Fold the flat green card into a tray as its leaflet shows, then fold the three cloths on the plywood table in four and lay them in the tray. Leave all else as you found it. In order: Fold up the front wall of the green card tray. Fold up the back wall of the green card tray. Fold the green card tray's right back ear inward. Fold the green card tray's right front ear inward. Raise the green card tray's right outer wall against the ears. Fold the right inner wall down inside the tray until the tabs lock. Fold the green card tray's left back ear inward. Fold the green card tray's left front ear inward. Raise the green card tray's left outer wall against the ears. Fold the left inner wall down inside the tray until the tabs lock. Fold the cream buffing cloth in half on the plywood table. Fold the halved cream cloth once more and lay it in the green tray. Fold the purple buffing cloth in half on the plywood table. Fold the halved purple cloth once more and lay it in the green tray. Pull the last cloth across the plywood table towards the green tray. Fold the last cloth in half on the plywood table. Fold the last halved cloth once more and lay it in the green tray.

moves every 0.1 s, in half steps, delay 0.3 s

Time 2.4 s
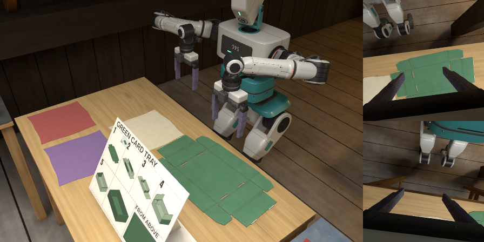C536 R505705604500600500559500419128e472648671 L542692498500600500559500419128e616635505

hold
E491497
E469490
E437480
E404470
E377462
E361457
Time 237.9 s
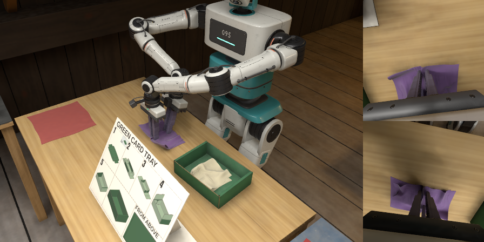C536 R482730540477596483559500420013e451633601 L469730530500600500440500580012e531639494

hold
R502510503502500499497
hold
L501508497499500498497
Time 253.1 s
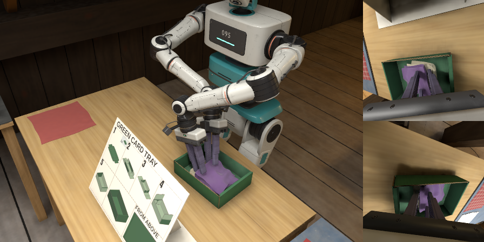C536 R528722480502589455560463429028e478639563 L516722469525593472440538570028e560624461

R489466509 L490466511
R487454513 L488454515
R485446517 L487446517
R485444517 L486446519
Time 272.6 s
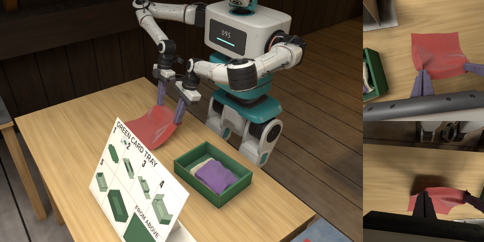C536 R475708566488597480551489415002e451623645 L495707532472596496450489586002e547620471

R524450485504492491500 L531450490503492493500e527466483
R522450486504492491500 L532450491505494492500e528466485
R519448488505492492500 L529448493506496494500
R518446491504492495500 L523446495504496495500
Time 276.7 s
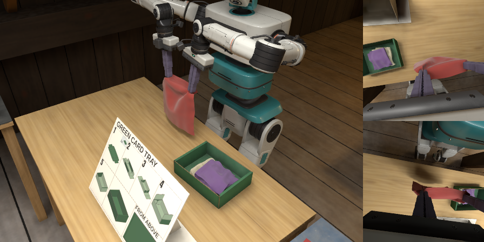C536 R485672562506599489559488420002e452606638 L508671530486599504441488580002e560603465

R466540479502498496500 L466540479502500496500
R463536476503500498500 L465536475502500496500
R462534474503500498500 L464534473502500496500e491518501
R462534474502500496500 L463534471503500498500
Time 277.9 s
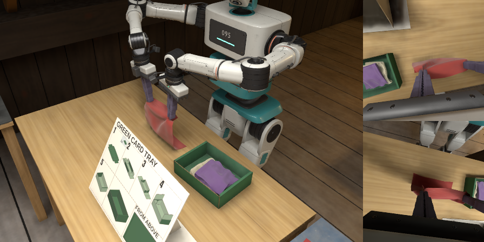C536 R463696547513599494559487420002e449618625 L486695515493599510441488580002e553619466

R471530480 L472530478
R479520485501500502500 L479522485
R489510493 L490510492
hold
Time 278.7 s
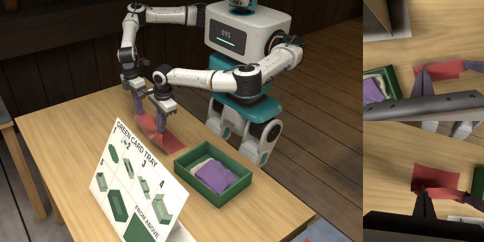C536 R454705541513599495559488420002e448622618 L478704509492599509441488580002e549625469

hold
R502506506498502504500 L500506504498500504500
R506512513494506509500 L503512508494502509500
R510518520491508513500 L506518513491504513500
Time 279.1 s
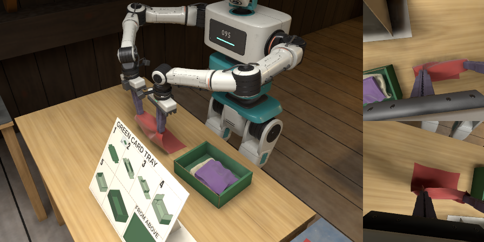C536 R454705540513599495559488420002e448622618 L478704509493599509441489580002e549625469

R514522522490508514500 L508524516490504514500
R517528520491506513500 L514528515491502513500
R521530518493502511500 L520530513493500511500
R524530516493500511500 L523530514493498511500
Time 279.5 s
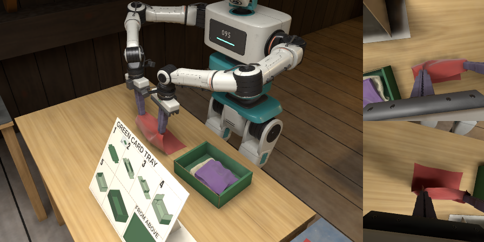C536 R456708544504599488555488418002e448623625 L479708512485599503444488582002e550625468

R524530516493502511500 L524532516492498510500
R522532517494502509500 L524530516494500509500
R521532515494500509500 L521530515494500509500
R521532515495500508500 L523532514494498509500e498510501
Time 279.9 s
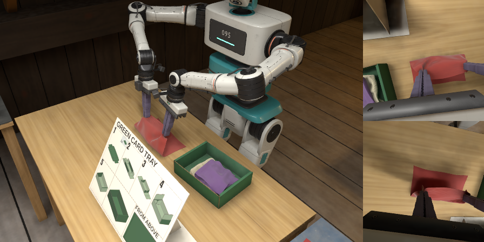C536 R461715548495598482555488417002e448625629 L483714515476597498444488582002e551627467

R521532515495502508500e501512502 L523532514495498508500
R520532513495502508500 L520532513495500508500
R519530512495500508500 L520532513494500506500
R516528511497500507500 L516528511496500505500
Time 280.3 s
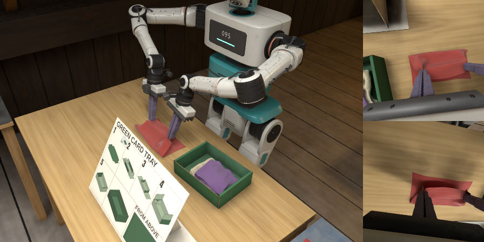C536 R466722551489597478555488417002e449629631 L488721518470595493445488582002e551630467

R510520508498500504500 L510518508498498504500
R506510506 L507510503
L503504501
hold
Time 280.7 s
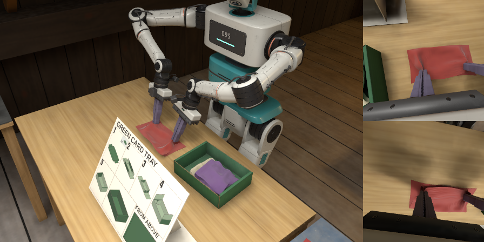C536 R470728553484596475555488418002e449633631 L492727521466593491445488582002e550634468

hold
hold
hold
L501500497
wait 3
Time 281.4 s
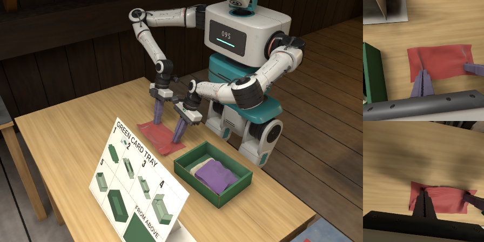C536 R470728553484596475556488418002e449633631 L492728521466593490444488582002e550635468

R502500503500500500533 L500500500498500501533
R506500506
hold
hold
L500500500
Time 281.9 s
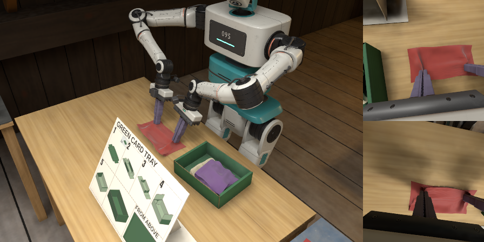C536 R470728554484596475556488418002e449633631 L492728521465593490444488582006e550635468

R502500499
hold
hold
R500500500
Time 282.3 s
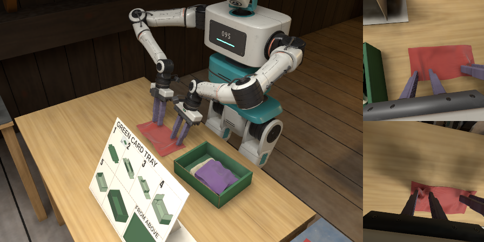C536 R471728554484596475555488418035e449633631 L492728520465593490444488582035e550635468

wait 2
R494496509500500500509 L506496491500500500508
R486488519 L512488481
R487476520 L506474475
R489466516 L493464471501500497500
R493466507501500502500 L483466473503502493500
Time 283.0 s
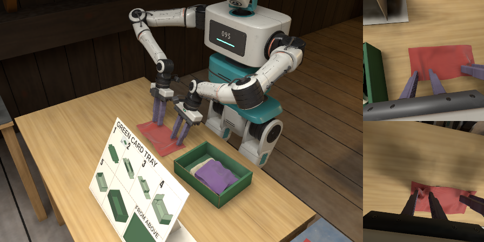C536 R469727556484596475556488418044e449632634 L493726518465593490445488582035e552634466

R496474500 L472472475504502488500e497468499
R501486494503500501500 L466486476507500481500e485476510
R501496490504500502500 L462496481512500474500
R503500486505500504500 L460500482514502470500
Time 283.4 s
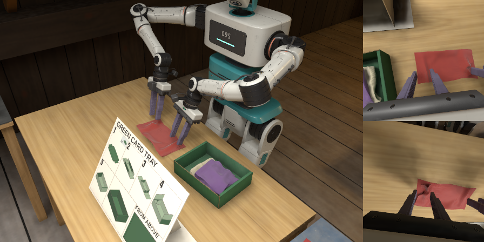C536 R468721558484595475556488418044e450628638 L491720513468594491445489583043e555628464

R505500485504500502500 L462498484512502471500
R510500479504500502500 L463500497510502475500
R517502470504498502500 L464502514505502482500
R525504461505498504500 L465504527501500490500
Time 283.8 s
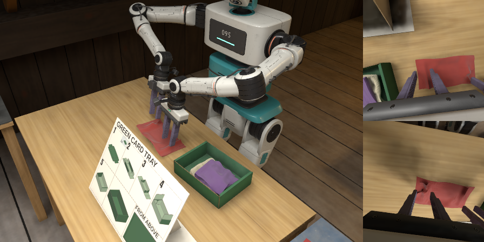C536 R468720556482596478556492417044e449628632 L482719509488599500444493582043e548628469

R530504455505500504500 L470504538498500497500
R532504454504500502500 L470506543496500500500
R530504455504500502500 L470506543496500500500
R529508456504500502500 L472510541494500499500
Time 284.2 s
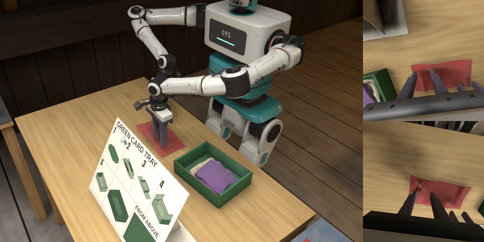C536 R472720549480596481557496418044e448629618 L475719513500600504444497582043e539631480

R528514459504500502500 L475516539
R518520472 L484522527
R506522487 L493524511
R501514497 L498516504
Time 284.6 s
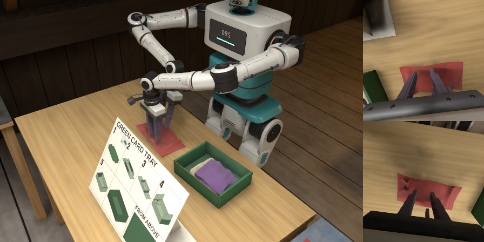C536 R479722539478596485556500417044e451632603 L469721522501600500444500583043e532633490

R500504500 L499506503
hold
hold
hold
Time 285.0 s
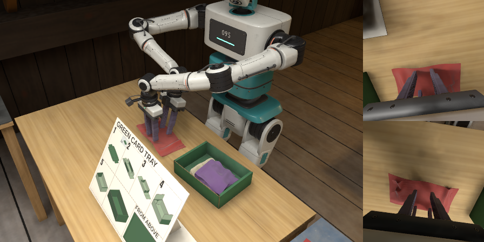C536 R481725536477596485556500417044e452634601 L467725525501600500444500583043e531636493

hold
R500508500 L499508506
R503516501 L500516512
R504520502 L502522511
R504518502 L503520505
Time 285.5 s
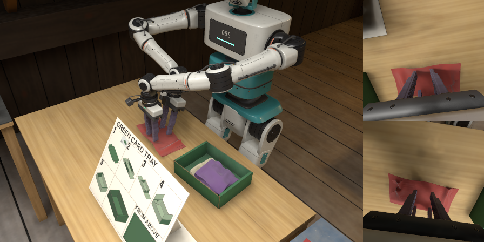C536 R481726536477596485556500417044e452634601 L467726525501600500444500583043e531636493

R501516502 L504518502
R500512500 L503512501
R500508500 L500508500
R500510500 L500510500
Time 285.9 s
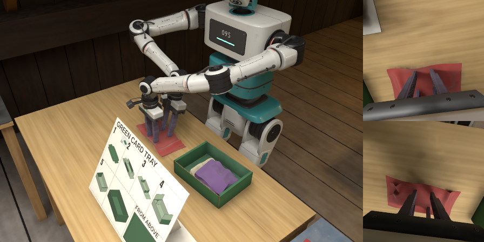C536 R481730536477596485556500417044e452636600 L468730527501600500444500583043e530638494

hold
hold
R500510500500500500494 L499508498502500499494
hold
hold
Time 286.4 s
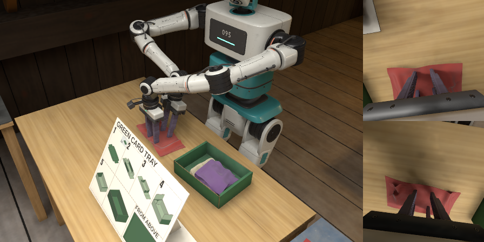C536 R481730536477596485556500417044e452636600 L468730527500600500444501583043e530639495

R500508500 L502508499500500500494
L502508499
R499508503502500499494 L502508499499500498494
hold
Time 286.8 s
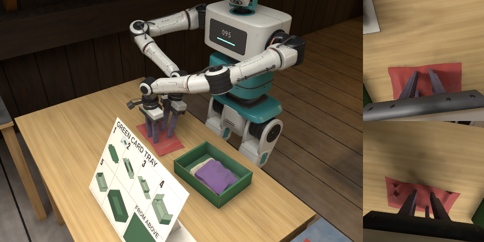C536 R481730536477596484556500417039e452637600 L468730527500600500444500583034e530639494

R499508503502500499494 L502508499502500499494
hold
R499508503500500500494 L501508497499500498494
hold
